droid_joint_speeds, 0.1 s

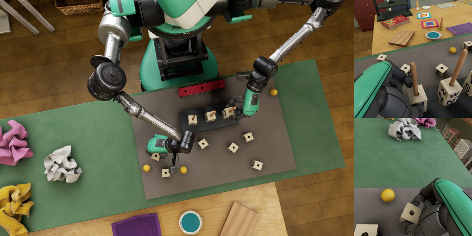R joints 129 17 -130 81 -84 97 -3, 599 -207 831, 31 -15 -94, -46 -89 -1, 16, tips 15 24 124, 15 66 125, 7 44 64, -10 41 57, -21 40 52. L joints 135 73 -115 135 -110 46 -96, 490 118 913, 3 -52 -85, -100 -4 -1, 16, tips 15 -23 124, 15 -64 125, 7 -45 62, -10 -42 56, -22 -42 51. Torso joints 139. Base. Camera 602 -119 1865, -13 3 -99, 19 98 0

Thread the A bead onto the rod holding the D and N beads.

[0.00, 0.00, 0.00, 0.00, 0.00, 0.00, 0.00, 0.99, 0.000, 0.000, 0.000, 0.000, 0.000, 0.000, 0.000, 0.000, 0.000, 0.000, 0.000, 0.000, 0.000, 0.000, 0.000, -0.04, -0.03, -0.01, 0.00, -0.09, -0.03, 0.07, 0.99, 0.000, 0.000, 0.000, 0.000, 0.000, 0.000, 0.000, 0.000, 0.000, 0.000, 0.000, 0.000, 0.000, 0.000, 0.000, 0.000, 0.000, 0.000, 0.00]
